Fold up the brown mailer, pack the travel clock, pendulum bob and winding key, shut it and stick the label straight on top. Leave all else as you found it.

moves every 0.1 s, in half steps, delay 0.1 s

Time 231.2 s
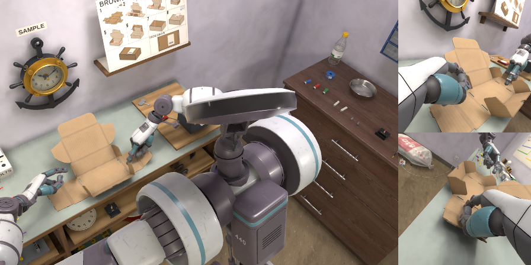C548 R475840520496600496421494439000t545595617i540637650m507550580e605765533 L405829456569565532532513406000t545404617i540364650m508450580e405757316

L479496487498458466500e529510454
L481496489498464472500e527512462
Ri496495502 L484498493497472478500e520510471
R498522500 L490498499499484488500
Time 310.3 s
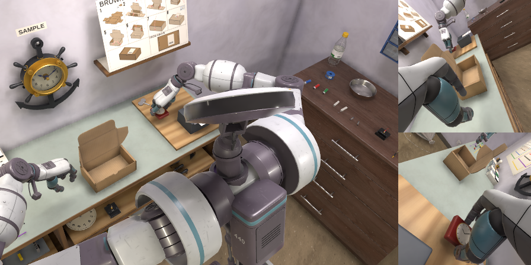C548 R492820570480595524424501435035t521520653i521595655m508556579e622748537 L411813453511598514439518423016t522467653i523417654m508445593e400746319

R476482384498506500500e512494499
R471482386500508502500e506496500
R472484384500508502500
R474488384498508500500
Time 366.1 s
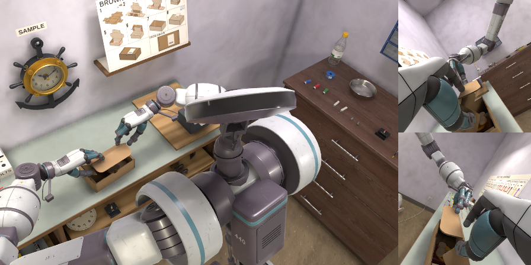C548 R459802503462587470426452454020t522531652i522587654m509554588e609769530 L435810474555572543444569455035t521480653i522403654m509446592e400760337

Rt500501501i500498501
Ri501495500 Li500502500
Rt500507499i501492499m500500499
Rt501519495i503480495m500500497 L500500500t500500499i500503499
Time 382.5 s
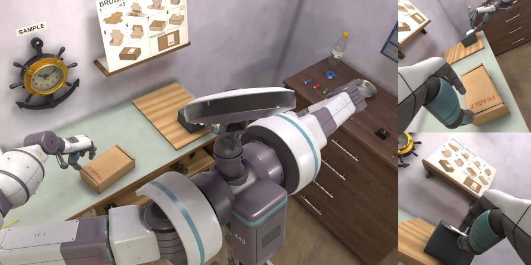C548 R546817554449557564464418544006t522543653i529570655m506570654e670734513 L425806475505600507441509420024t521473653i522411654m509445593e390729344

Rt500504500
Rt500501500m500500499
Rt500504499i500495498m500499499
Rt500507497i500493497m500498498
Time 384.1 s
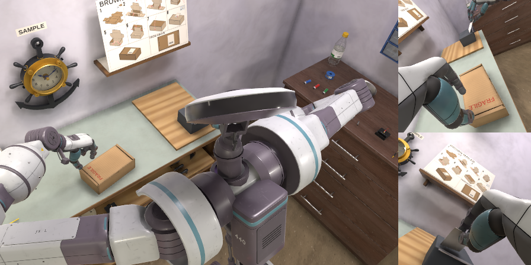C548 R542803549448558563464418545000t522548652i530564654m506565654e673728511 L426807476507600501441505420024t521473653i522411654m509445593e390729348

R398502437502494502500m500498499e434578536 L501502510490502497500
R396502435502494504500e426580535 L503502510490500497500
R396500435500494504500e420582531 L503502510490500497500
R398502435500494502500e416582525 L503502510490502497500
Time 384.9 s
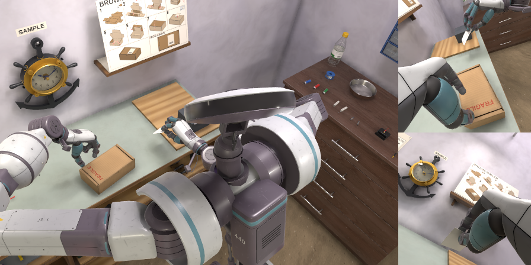C548 R499803522442555560463417541000t522547652i530564654m506565654e642761523 L427808480511598486440495420024t521473653i522411654m509445593e389729360

R398502433500494502500e396568499 L503500508492500499500
R398502433500494502500e392566495 L504502506492502499500
R398504433502494502500e392562489 L502500506492502497500
R400510433502494502500e393560481 L502504506492500497500
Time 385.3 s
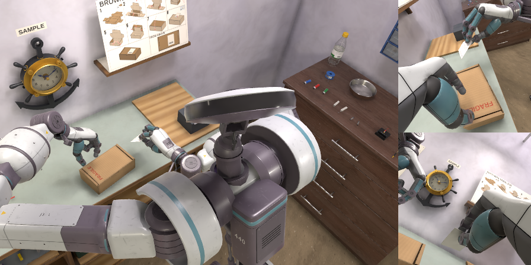C548 R476803509439554558463416539000t522547652i530564654m506565654e619776523 L428808481512597479439491421024t521473653i522411654m509445593e389729366

R408516432e396556473 L502500506
R418526431t501505499i499496499e404554468 L502502506496500500500
R438524440t501506499i499495498m500497499e424544469 L502502504494500500500
R457518459t501505499e449530477 L502500504
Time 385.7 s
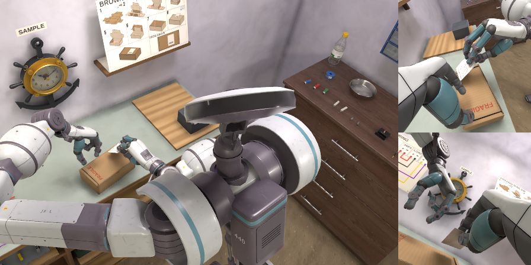C548 R456807495437553557463415538000t522547652i530563654m506565654e596789518 L428809483513596475439488422024t521473653i522411654m509445593e389729369

R479510479t501506498 L502500502498500498500
Rt501504499i500497499m500498499
hold
hold
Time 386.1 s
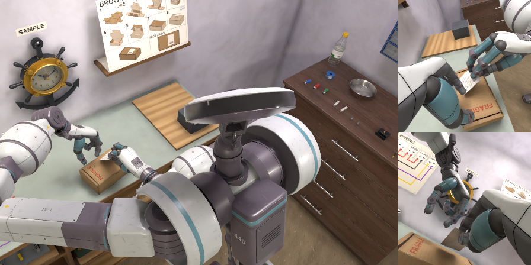C548 R450809489437553557463415538000t522547652i530563654m506565654e589793514 L429809483514595473439487422024t521473653i522411654m509445593e389730371

L500502500
hold
R498502502
L498502500
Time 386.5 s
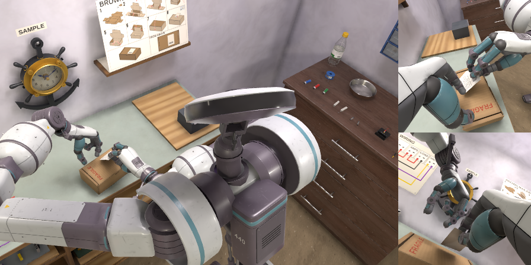C548 R450809489437553556463415538000t522547653i530564654m506565654e589793515 L429809483514595473439487422024t521473653i522411654m509445593e389730371

hold
hold
hold
R498508506496502504500 L504502504
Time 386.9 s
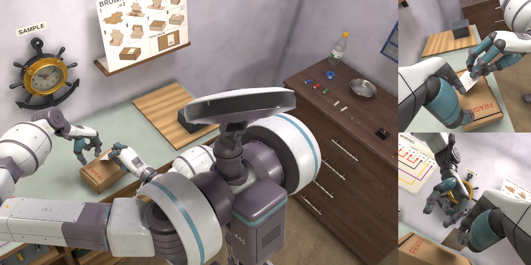C548 R450809489437553556463415538000t522547653i530564654m506565654e589793515 L428809483514595473439487422024t521473653i522411654m509445593e390730371

R495514512492504505500 L507506509500502502500
R497518510492504503500 L511510513
R500516506494504500500 L511510515
R504518500494502496500 L513512517498502500500
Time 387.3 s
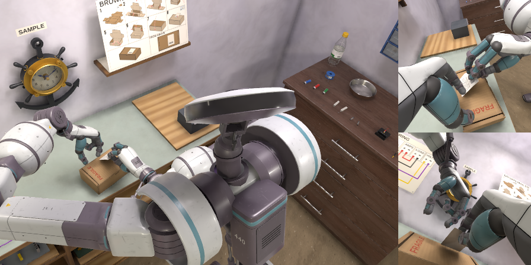C548 R450812491436554555466416542000t522547653i530564654m506565654e590795513 L430810484513595473438486423024t521473653i522411654m509445593e390730373

R504514496494500496500 L515512517
R504512496494500494500e500496502 L515512517500502500500
R504512498493500489500e498496504 L513512517
R502512498489500487500e498496504 L511510515
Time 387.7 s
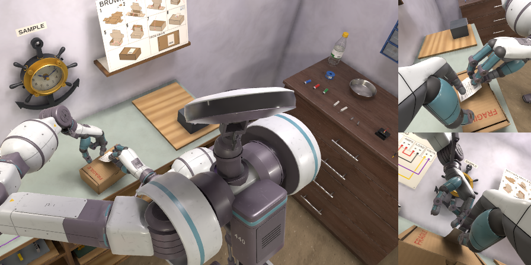C548 R450815490439558554463419546000t522547653i530564654m506565654e590795513 L433813488513595472437486423024t521473653i522411654m509445593e391732378

R502514498487500485500e498496504 L511510511500502500500
R500510500487500485500 L507506511
R500510502489500485500 L505506508
R500508500493500491500
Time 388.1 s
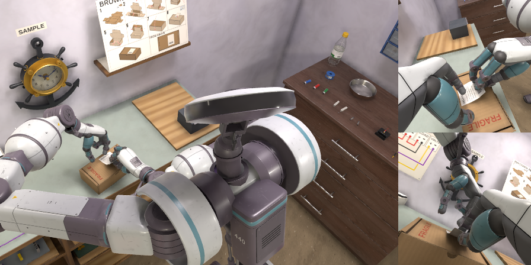C548 R451818490445568548456427553000t522547653i530564654m506565654e590794513 L435814491513595472436486424024t521473653i522411654m509445593e391733381

hold
hold
hold
hold
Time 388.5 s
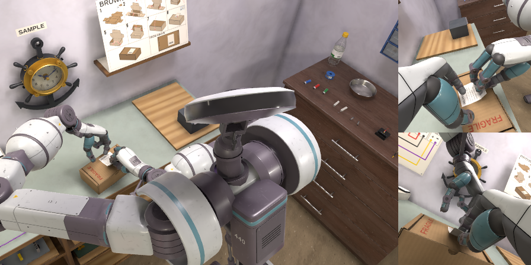C548 R451820490448572546453431555000t522547653i530564654m506565654e589794514 L435815491513595472436486424024t521473653i522411654m509445593e392733381

hold
L502498500
hold
hold
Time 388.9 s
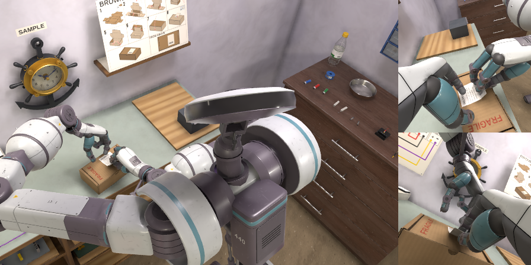C548 R451819490448572546453431555000t522547653i530564654m506565654e589794514 L435815491513595472436486424024t521473653i522411654m509445593e392733381

hold
L502516502
L504530506
L504534504
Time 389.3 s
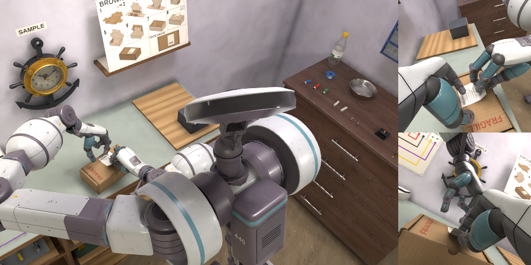C548 R451819490448572546453431555000t522547653i530564654m506565654e589794514 L435816491512595472437486424024t521473653i522411654m509445593e392734382

L500526504
L500522502e502502506
L502522500
L500518498
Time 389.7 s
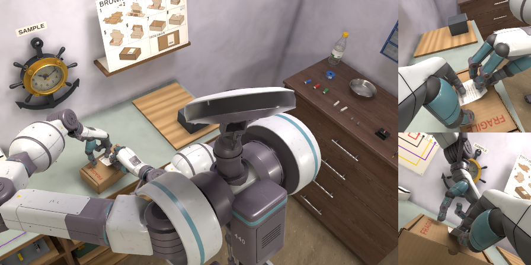C548 R451819490448572546453431555000t522547653i530564654m506565654e589794514 L436822492513595472436486424024t521473653i522412654m509445593e393736384

Li499497501
R498500502 L498514496498500502500
Li499495502
Rt500503499i500497499
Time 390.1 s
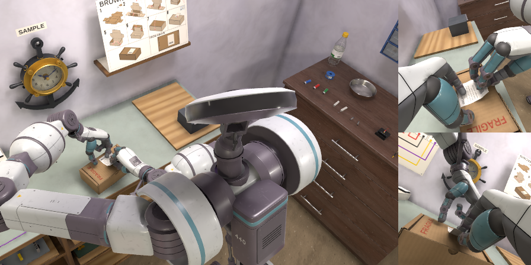C548 R451820490448572546453431555000t522547653i530564654m506565654e589794514 L436822493513595473436487424023t521473653i523414654m509445593e393736384

R498498502t500501500i500499500m500499500 Li498494502
R498496504t500499500i500501500m500501500 Li498493501
R496494504 Li498492501
R496494506t500499500i500501500m500502500
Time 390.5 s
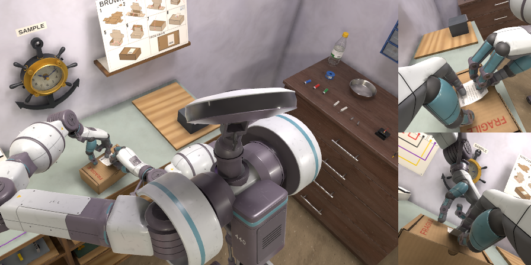C548 R451819490448572546453431555000t522547653i530564655m506565654e589794514 L436822493513596474436488424023t521473653i522414655m509445593e393736383

R496494506t500499500i500502500 Li498491501
R496496506t500496500i500504500m500503500 Li498490501
R496498506t499491500i500509500m500509500
Rt499489500i500510500m500509500 Li498490501
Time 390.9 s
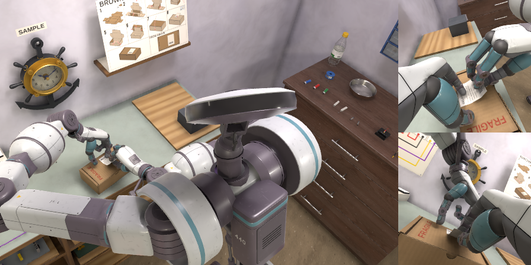C548 R451818490448572546453431555001t522545653i530566654m506567654e589794514 L436822493513596473436488424024t521473653i522414655m509445593e393736383

Rt499490500i500508500m500507500 Li498489501
Rt499493500
Li498488500
hold
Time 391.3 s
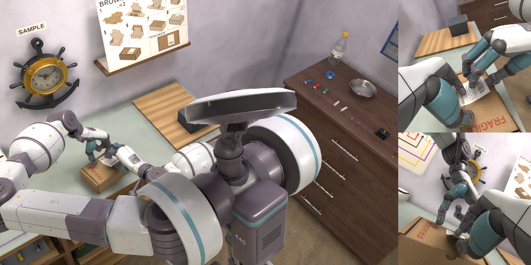C548 R450818491448572546453431555022t522533653i530576654m506576654e589794514 L436822492513596473436487424024t521473653i522413655m509445593e393736383

Rt499500500 Li498488501
Rt499501500 Li498488501
R500500502494500494500t499502500
R500500502487500485500t500503500e489488511 Li498487502
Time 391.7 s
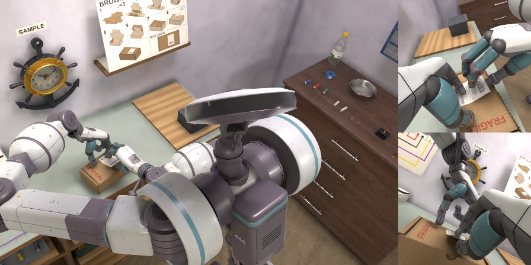C548 R450818491448572546453431555024t521532653i530577654m506576654e589794514 L436822492513595473436487424024t521473653i522412654m509445593e393736383

R500498500483500481500
R504498496483500481500t499502500
R506500496485500483500t500502500
R508500495489500485500t500503500
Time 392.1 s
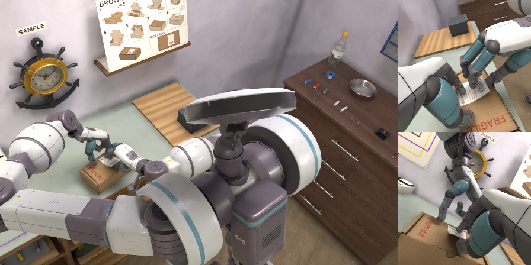C548 R451818490457582538446443562021t521535653i530577654m506576654e587792516 L436822492513596473436487424024t521474653i522412655m509445593e392736383

R508502495493500489500t500503500 Li497486501
hold
hold
hold
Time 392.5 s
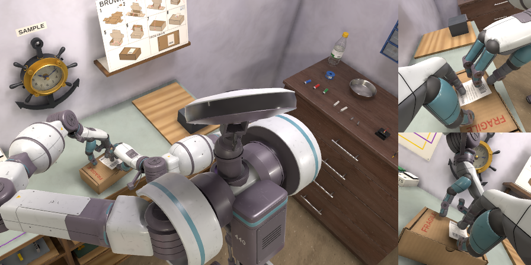C548 R453818488463587533442451565018t521538653i530577654m506576654e586791517 L436822492513596473436487424024t521474653i522412655m509445593e392736383

Li497485501
hold
R498500504
hold
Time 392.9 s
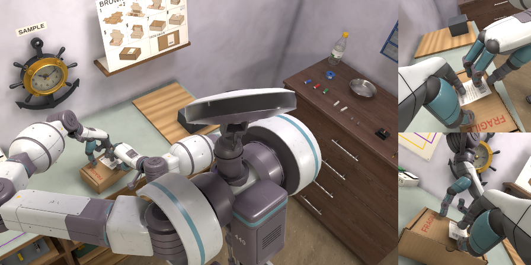C548 R453818488463587533442450565017t521539653i530577654m506576654e586791517 L436822492513596473436487424024t521474653i522412655m509445593e392736383

R498502504
Li497484501
hold
hold
R512494497e506494504
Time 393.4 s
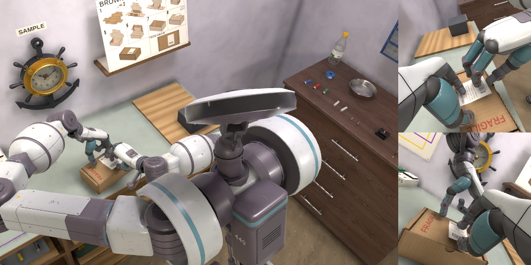C548 R453818489463587533442450565017t521539653i530577654m506576654e586791517 L436822492513596473436487424025t521474653i522412655m509445593e392736383

R533484486e520492507
R559468492502492502500e555476520 L500508498i497484501
R582456507506480502500e602448539 L498496496
R595446524508470505500e633418549 L505488492
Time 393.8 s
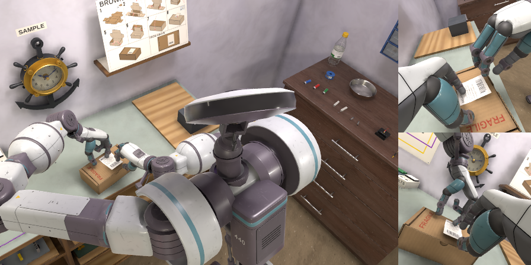C548 R461813487460586532440449562017t521539653i530577654m506576654e592789518 L436821492513595473436487424027t521474653i521407656m509445593e392736383

R596446532510468505500e652404542 L513484487496500500500
R584454530508470503500e647420518 L519488481i501509499
R563462520506476502500e620438500 L522500477i502514499
R539478511504484502500 L519516479
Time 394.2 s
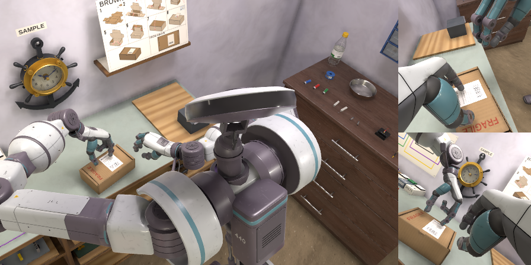C548 R480802492452583529430444544017t521539653i530577654m506576654e621772526 L439818489513595472436486424030t521474653i521401655m509445593e392734381

R516490507 L509522491i501506500
L500526498i500503500
L498524500
hold
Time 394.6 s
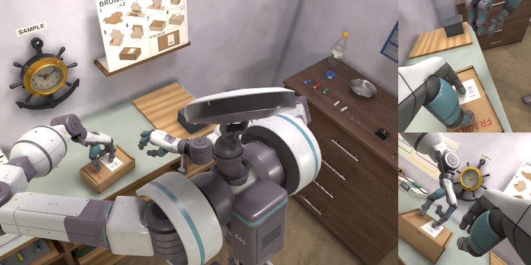C548 R483800493450582528428443540017t521539653i530577654m506576654e631766525 L441822487513595472436486424025t521474653i523411655m509445593e392735380

L498506498i499499500
L498494496i499498500
L498482498
R500500500 L509476493
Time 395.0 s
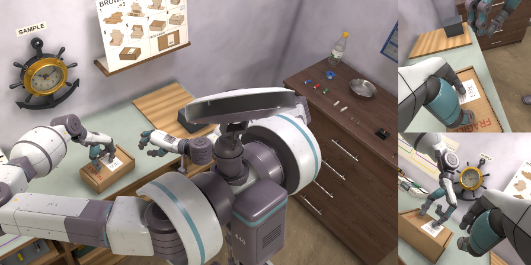C548 R483800493450582527428443540017t521539653i530577654m506576654e631766525 L441821487513595472436486424025t521473653i522411655m509445593e392735379

L526484478
L532500472
L521514481
L507524492
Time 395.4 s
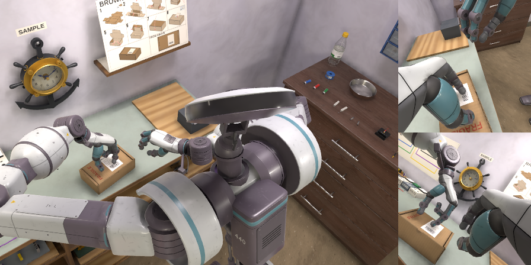C548 R483800493450582528428442540017t521539653i530577654m506576654e631766525 L445819483513595472436486424025t521473653i522410655m509445593e391734376

L502528498
L500524500
L500518498
hold
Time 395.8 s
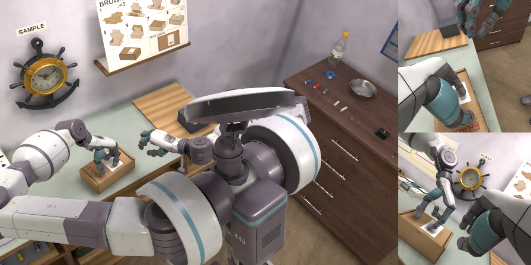C548 R483800493450582528428443540017t521539653i530577654m506576654e631766525 L446822483513595472436487424024t521473653i523413654m509445593e391735376

L498518496
Li499497501
Li499496501
Li499495502
L498508496i499494502
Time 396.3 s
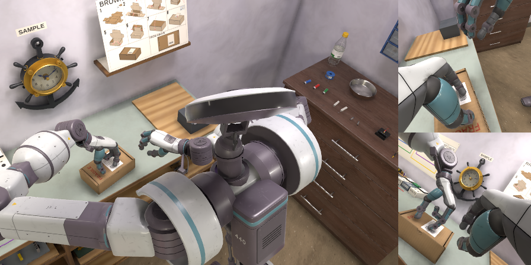C548 R483800493450582528428443540017t521539653i530577654m506576654e631766525 L446822483514595473436488424023t521473653i522414654m509445593e391736376

L498494496
L493478486500496502500i499494501
L488464467508486505500i499495500
L478456442518476507500i500501499e487452393
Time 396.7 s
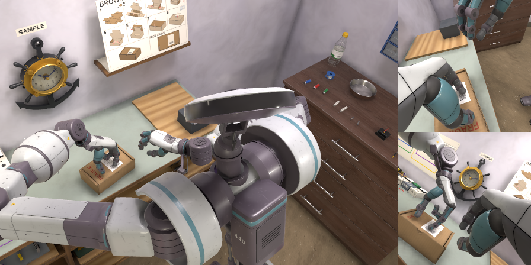C548 R483801493450582527428443540017t521539653i530577654m506576654e631766525 L445821481514595473437487423026t521473653i522408656m509445593e391735374

L467456418526466508500i500503499e494448349
L469462420524466506500e504464352
L483480449514478501500i500502500e506482406
L495494482506492500500e504496462
